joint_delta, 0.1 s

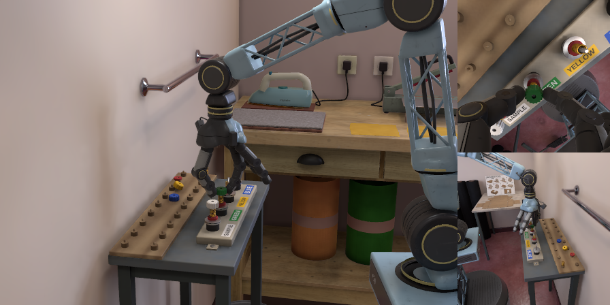R joints 4 5 -17 113 1 62 126, 539 -174 83, 0 0 -100, -84 -54 0, 25, tips 0 -25 175, 30 126 155, 0 23 179, -30 116 164. Torso joints 274. Camera 495 1294 607, 2 -96 -28, -100 -2 0

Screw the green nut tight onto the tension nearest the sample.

R500500501500500500492501t500498500i500500500m500500499r500500500
